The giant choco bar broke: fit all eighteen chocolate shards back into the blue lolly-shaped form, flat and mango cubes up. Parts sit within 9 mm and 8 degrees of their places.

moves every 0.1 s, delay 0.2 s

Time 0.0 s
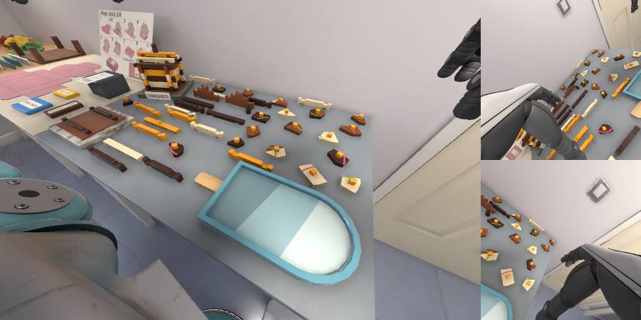C546 R556517294500600500562500579096t515488623i521606624m504606625e589491223 L440501334500600500438500421096t515512623i521394624m504394625e385504286 E538546

hold
Lm500502500
Li498500500m500519499
Li496500500m500544485
Li495500500m501555462
Lm502541456
Li498500500m502518469
Lm501504487
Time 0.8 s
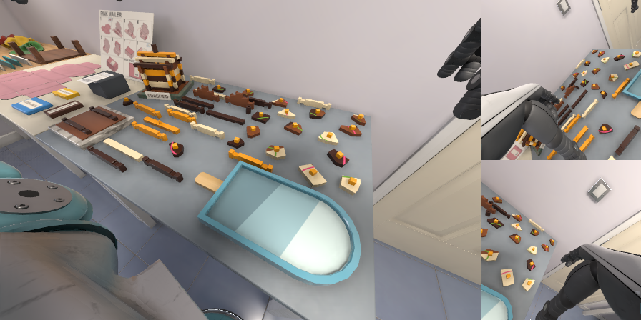C546 R556517294500600500562500579096t515488623i521606624m504606625e589491223 L440501334500600500438500421073t515512623i516395624m505452591e385504286 E538546

Lm500501494
Lm500500495
Rm500498500
Ri498500500m500481499
Ri496500500m500456485
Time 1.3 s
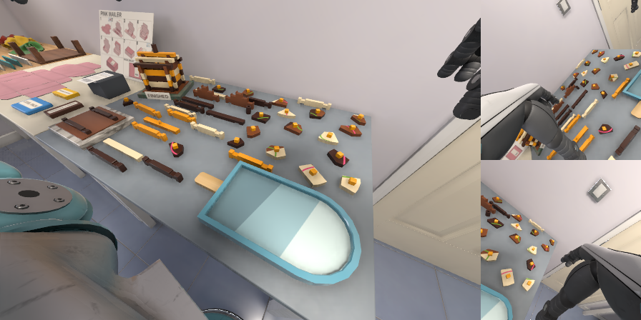C546 R556517294500600500562500579096t515488623i521606624m504606625e589491223 L440501334500600500438500421072t515512623i516395624m506456575e385504286 E538546

Ri495500500m501445462
Rm502459456
Ri498500500m502482469
Rm501496487
Rm500499494
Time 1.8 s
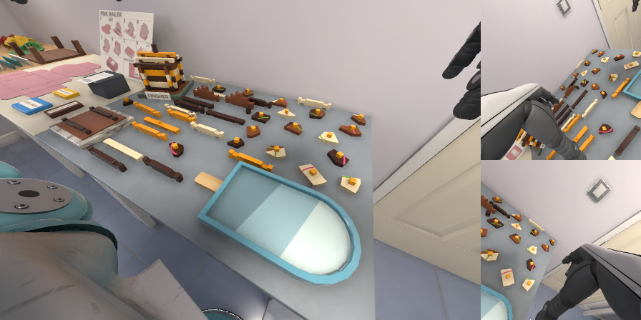C546 R556517294500600500562500579071t515488623i516604624m506544582e589491223 L440501334500600500438500421072t515512623i516394624m506456574e385504286 E538546

Rm500500495
R500498500 L500498500
R499494499e499497501 L499494499e499496501
R499488498e498493500 L499488498e497491501
R498482498e497488499 L498483498e496484500
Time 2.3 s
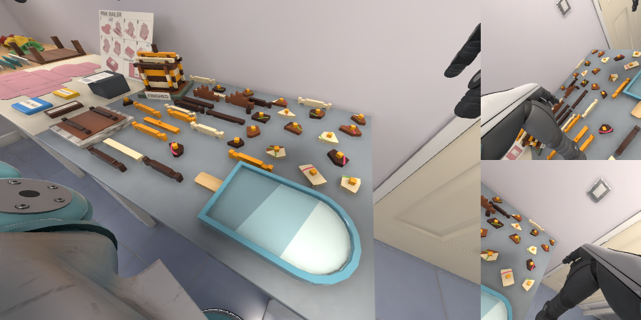C546 R556516294500600500562500579072t515488623i516605624m506544574e589491223 L440500334500600500438500421072t515512623i516394624m506456574e385504286 E538546

R499478499501500499500e495484498 L499479498501500499500e496479498
R499475500e494481497 L500475499e498475497
R499474499e493480497 L500474500e499473497
R500475500e493480496 L500475500e499472497
R500477500e494480496 L499478500e498474496
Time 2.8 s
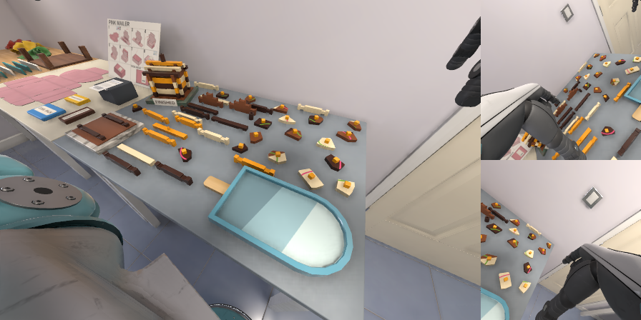C546 R560515298501600501562499579072t515488623i516605624m506544574e590493227 L443499338501600501438501421072t515512623i516394624m506456574e388503290 E538546

R500479500e494481496 L500479500e498475496
R500479500e494481496 L500478500e499476497
R501480500e495481496 L500479500e499477497
R500481500e495482496 L500481500e498478497
R500481500e495482497 L500482500e498478497
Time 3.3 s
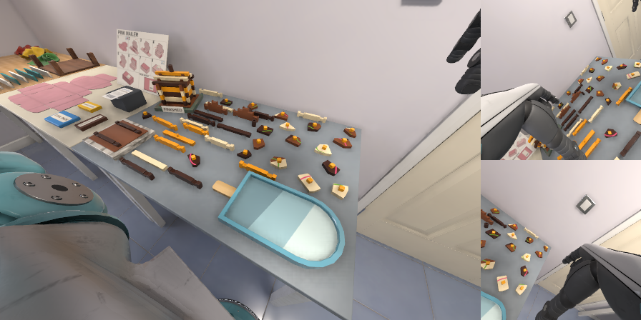C546 R563515303501600501562499579072t515488623i516605624m506544574e590494230 L447499343501600501438501421072t515512623i516394624m506456574e391501293 E538546

R500481500e495482497 L500481500e498478498
R500480500e495481497 L500480500e499476498
R500481501e495481497 L500481501e498476498
R501479501e494480497 L500479501e499475497
R501479500e494480496 L501479501500500500500e500475498
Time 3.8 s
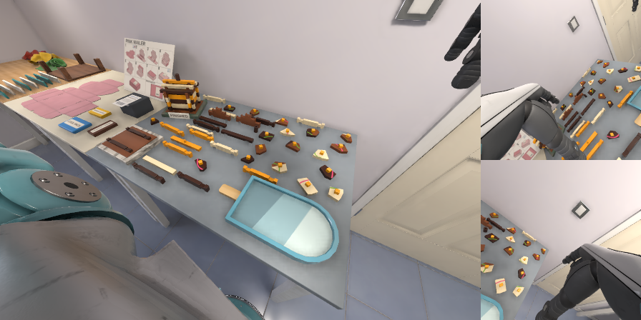C546 R567516307501600501562499579072t515488623i516605624m506544574e591496232 L450500347501600501438501421072t515512623i516394624m506456574e393500295 E538546

R500481500e495481497 L501480500e500476498
R500481501e495481497 L501480500e499477498
R501481501e495481497 L500480501500500500500e499477498
R501481501e495481498 L500481501e499478499
R501481501e495482498 L501481501e499478499
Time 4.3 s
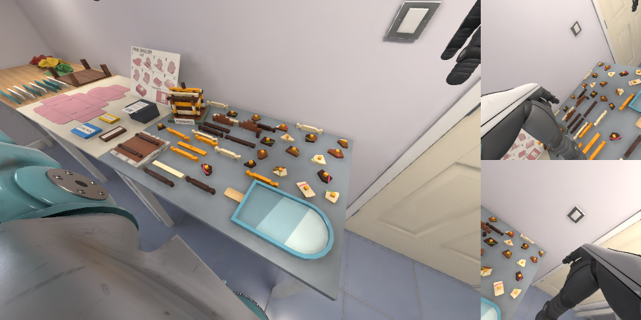C546 R570517312501600501562499579072t515488623i516605624m506544574e591497235 L454500352501600501438501421072t515512623i516394624m506456574e396499298 E538546

R500483501499500501500e496482498 L501483501500500500500e499479500
R500488501e498485498 L501488501e497483500
R501494501 L501494501e498490501
Le500497502
L501500501
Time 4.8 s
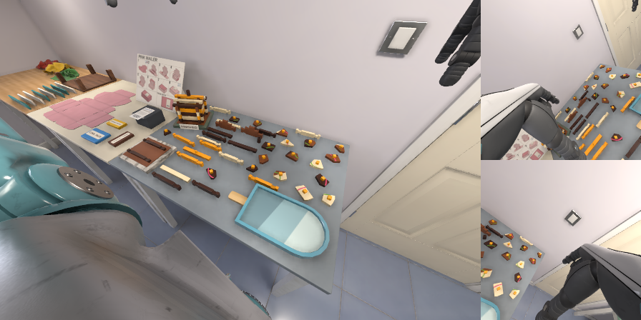C546 R573519315500600500562500579072t515488623i516605624m506544574e592499237 L457503355500600500438500421072t515512623i516394624m506456574e398500301 E538546

hold
hold
hold
hold
B505504503
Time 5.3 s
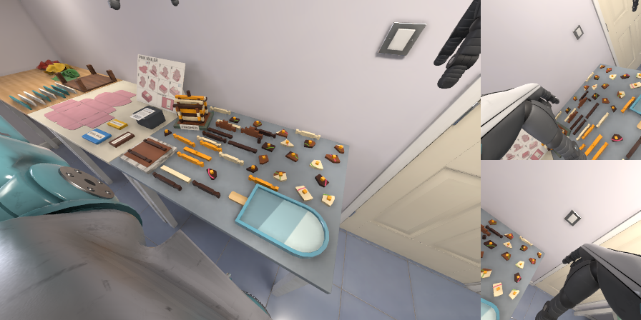C546 R573519315500600500562500579072t515488623i516605624m506544574e592499237 L457503355500600500438501421072t515512623i516394624m506456574e398500302 E538546

B515511510
L499501503499500500500 B526520518
B535528525
B542534530
B545536532
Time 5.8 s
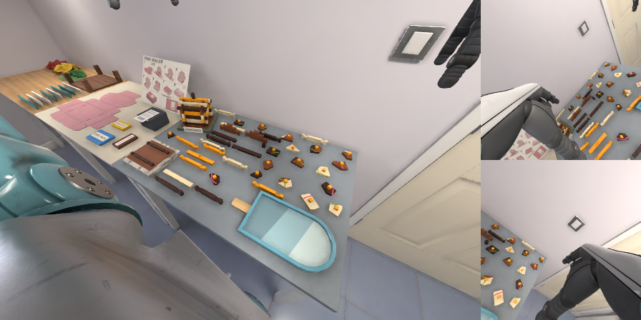C546 R573519315500600500562500579072t515488623i516605624m506544574e592499237 L457503355500600500438500421072t515512623i516394624m506456574e397500302 E538546

B544535531
B539532527
B532526522
B522517516
B510508508
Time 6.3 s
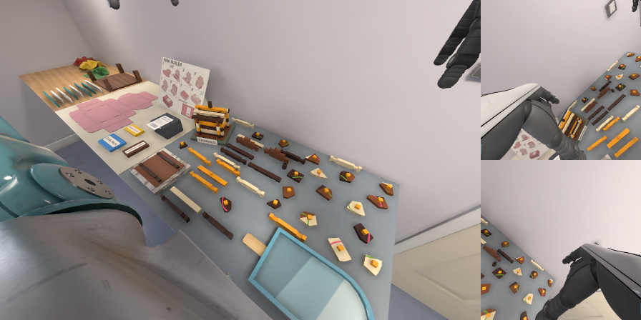C546 R573519315500600499562500579072t515488623i516605624m506544574e592499236 L457503355500600500438500421072t515512623i516394624m506456574e398499301 E538546

hold
hold
hold
hold
hold
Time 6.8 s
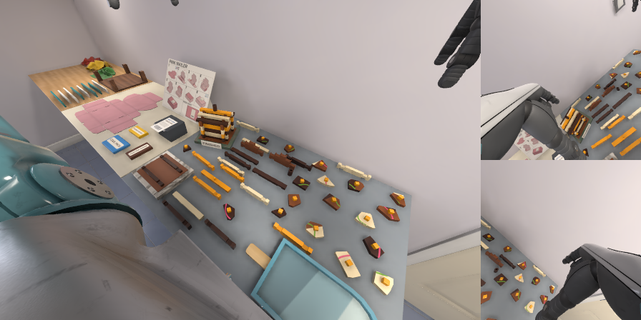C546 R573519315500600500562500579072t515488623i516605624m506544574e592499237 L457503355500600500438500421072t515512623i516394624m506456574e398500302 E538546

hold
hold
E488500
E462500
E429500
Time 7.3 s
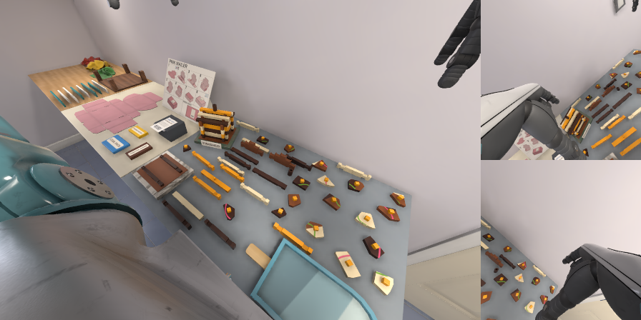C546 R572519316500600500561500579072t515488623i516605624m506544574e592499238 L455503355500600500439500421072t515512623i516394624m506456574e397500300 E537546

E400500
E384500
E385500
E404500
E437500
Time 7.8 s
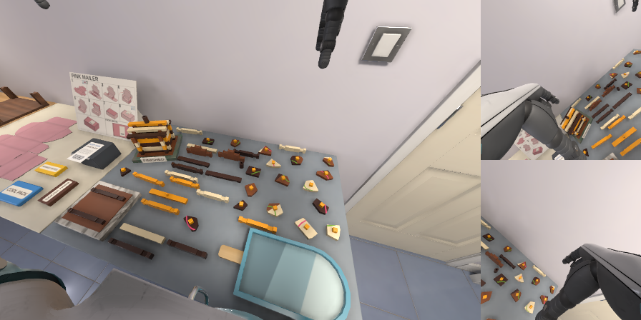C546 R522519341500600500515500599072t515488623i516605624m506544574e577499282 L401503318500600500485500401072t515512623i516394624m506456574e376500242 E509546

hold
hold
hold
hold
hold
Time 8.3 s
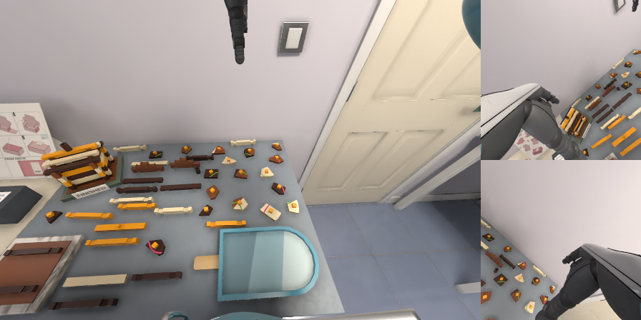C546 R498519343500600500493500600072t515488623i516605624m506544574e564499297 L385503295500600500507500400072t515512623i516394624m506456574e377500215 E496546

hold
R501504505500498500500t500502500i500499500 L496503505499499500500t500498500i500501500
R503509511500495500500t500507502i500493502 L492507511t500493502i500507502
R505518520500491500500t500512501i500489501 L486514522497498500500t500488501i500511501
R507526528500486500500t500515501i500485501 L480521532496496500500t500485501i500515501
R509535535500483500500i500488500 L478528542495494500500i500512500
R509542538500482500500t500510500i500488500 L481534547495494500500t500490500i500512500
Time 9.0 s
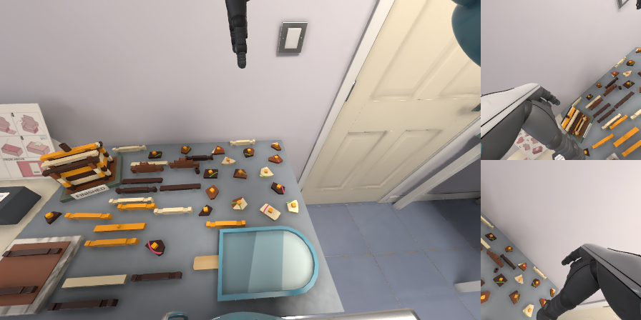C546 R499524349500600500483500599058t515497625i516596626m506544574e568504301 L380507301501600497509497401058t515503625i516404626m506456574e377498221 E496546

R509546538500482500500t500511500i500488500 L487539549495494499500t500489500i500512500
R509549536500483501500t500511500i500488500 L492543548495494499500t500489500i500512500
R508552532501484501500t500510500i500488500 L499545546495494499500t500490500i500512500
R507554529501486500500t500509500i500495500 L505547545495494499500t500491500i500505500
R506557524501488500500t500504500 L511549542496495499500t500496500
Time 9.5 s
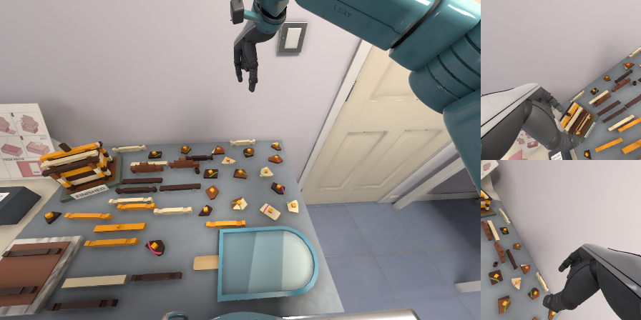C546 R504548368500600499453501588031t515514625i516576626m506544574e573522307 L373527325503599486520486403031t515486625i516424626m506456574e380496241 E496546

R505559519500490500500t500505499i500491499m500500499 L514551538496495499500t500495499i500509499m500500499
R504555513500493500500t500501500i499497500m500500501 L517553534497495499500t500499500i499503500m500500501
R502548508t500504499i500497499m500500501 L518555530497496499500t500496499i500503499m500500501
R501535504501499500500t500502500i500502500 L517557525498497499500t500498500i500498500
R500522501500499500500 L515558521498497499500e505522527
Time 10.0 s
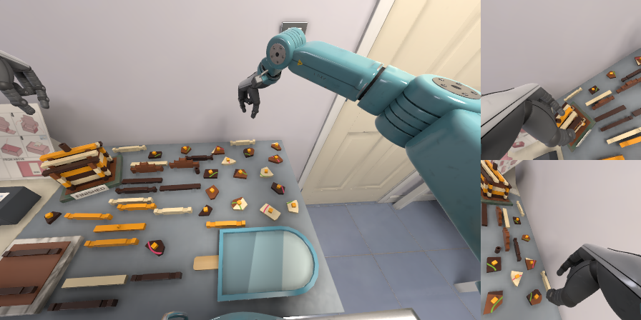C546 R506577378500600499438501578019t515522624i515568625m506543574e572539309 L379554345506597478529477407019t515478624i515432625m506457574e386501262 E496546

R500509500 L511555514
L507548509
L504535504
L502522501500499500500
L500510500
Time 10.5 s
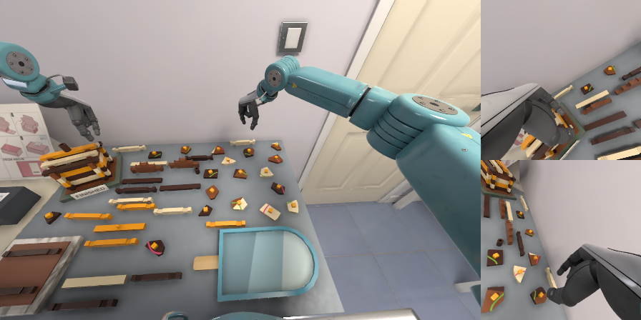C546 R507585379500600500437500578018t515524624i516569625m506544575e572542309 L385582353508597475531474409018t515476624i516431625m506456575e388510272 E496546

hold
hold
R498497500501502503500 L500495498
R496494499502503508500 L499490495501501500500
R493487496502505515500 L495487485502502500500
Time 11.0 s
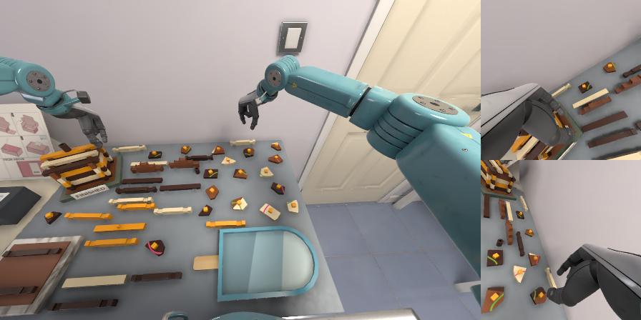C546 R507585379500600500437500578018t515524624i516569625m506544575e573542309 L385585353508597476532474409018t515476624i516431625m506456575e388511273 E496546

R491481493502508521500 L491488473503502501500
R488475489500509527500 L488492462504503501500
R487470484498508531500 L487497456505504501500
R488467480496506533500 L486502454505504501500
R490466478495505532500 L486506454505504502500
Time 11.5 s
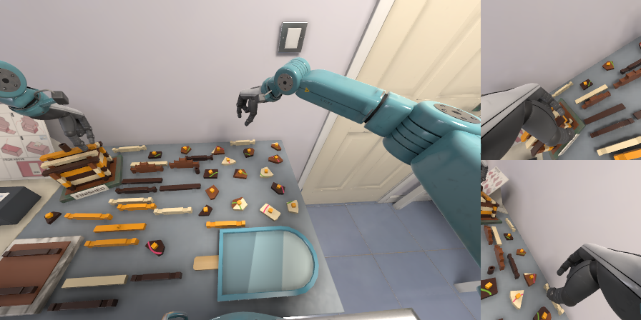C546 R500575376465594504452478585018t515524624i516569625m506544575e585546306 L381580340506598481529480406018t515476624i516431625m506456575e378507254 E496546

R492468477493503529500 L487509457505504502500e478522447
R493470477493501527500 L489510461504504501500e487515454
R495471477492500526500 L490511462504503501500e496502459
R498470476491499526500 L489513461504503501500e504488461
R500468474489497526500 L487516459504503501500e509481466
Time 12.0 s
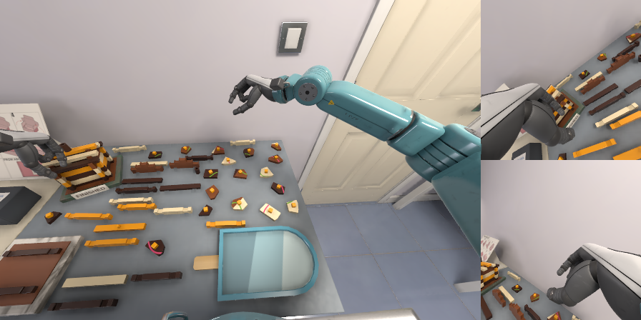C546 R494557364422563499473467590018t515524624i516569625m506544575e596554300 L375584318503599490522490403018t515476624i516431625m506456575e369514228 E496546

R501467473488496526500 L486521458504503501500e511481471
R502465473488495527500 L487524462504503501500
R505465473487494527500 L490526469503502501500
R507465474487492526500 L493524478502501500500
R509466475487491526500 L496519488500501500500
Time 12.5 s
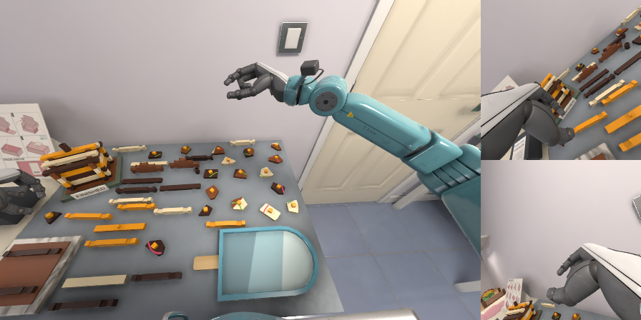C546 R494538349403518486481475595018t515524624i516569625m506544575e602561294 L368594299501600499516499401018t515476624i516431625m506456575e373507214 E496546

R511466475486490526500 L499512496
R514466477486488525500
R515468480487488524500
R514473484489488522500
R512479488491490517500
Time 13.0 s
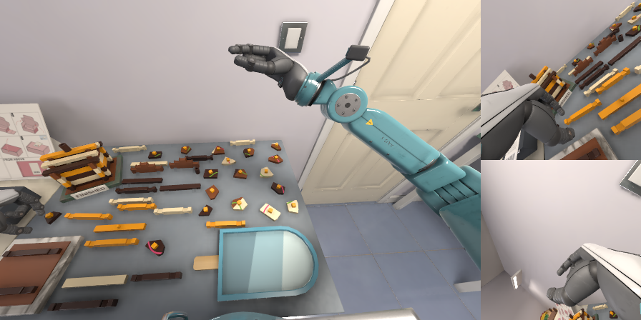C546 R500518336410468470472490596018t515524624i516569625m506544575e601573289 L367601294500600500515500401018t515476624i516431625m506456575e372509213 E496546

R509486493494493511500
R505492496497496507500
R502496499
R500499500
hold
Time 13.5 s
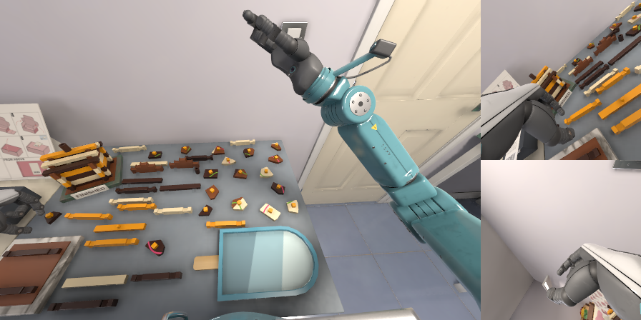C546 R506508331425444465462493592018t515524624i516569625m506544575e595581288 L367601294500600500515500401018t515476624i516431625m506456575e372509213 E496546

hold
R502498502496498502500
R505495504491496506500
R510491508484493511500
R514488512477490516500
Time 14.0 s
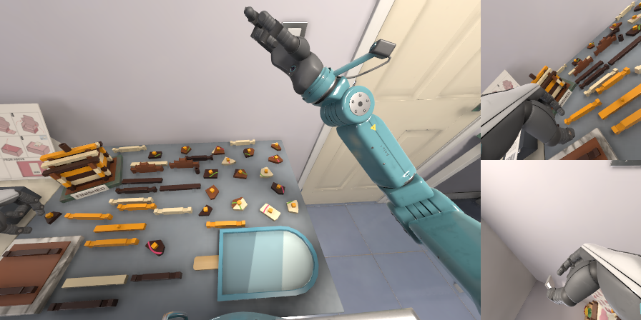C546 R507507332428439466460497591018t515524624i516569625m506544575e595581288 L367601294500600500515500401018t515476624i516431625m506456575e372509213 E496546

R518487517471487520500
R520488520468484523500
R521492523466483525500
R520496525466483525500
R518501526466483525500
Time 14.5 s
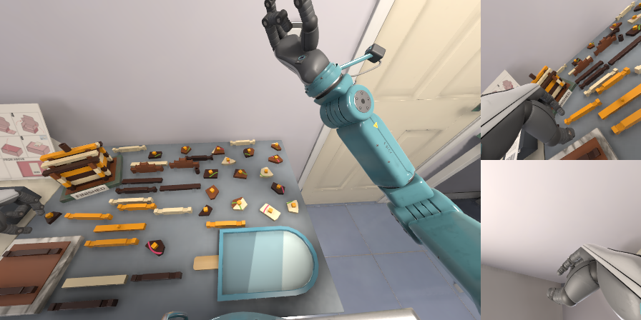C546 R518500342463407494434521572018t515524624i516569625m506544575e594581288 L367601294500600500515500401018t515476624i516431625m506456575e372509213 E496546

R517505527466483525500
R515510526466483526500
R514514526467484526500
R511518525467484526500
R508521523467484527500
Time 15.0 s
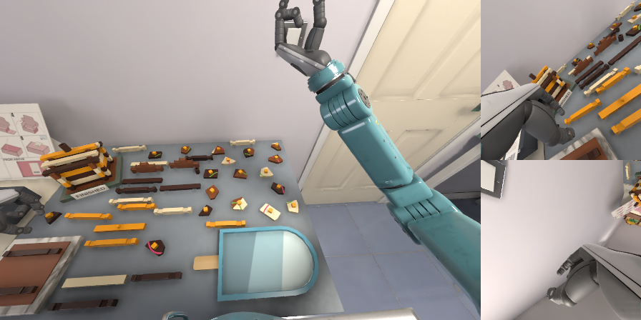C546 R528504358501412547407517533018t515524624i516569625m506544575e594582288 L367601294500600500515500401018t515476624i516431625m506456575e372509213 E496546

R505524520467484527500
R503527518467485527500e490508499
R501529516467486527500
R498531514467487527500
R494533513467489526500
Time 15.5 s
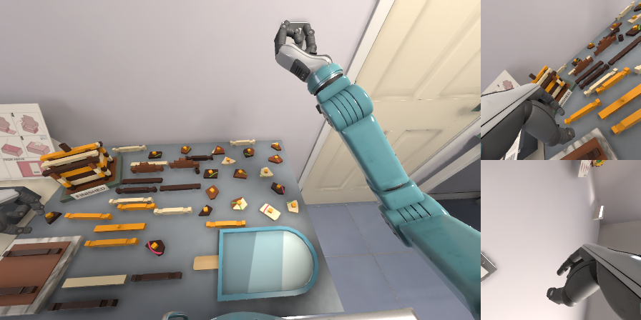C546 R531519371514460590402479506018t515524624i516569625m506544575e590585288 L367601294500600500515500401018t515476624i516431625m506456575e372509213 E496546

R490536513468490525500
R485539513469492523500
R482542514469494521500
R478543513469495519500
R475545512470496517500
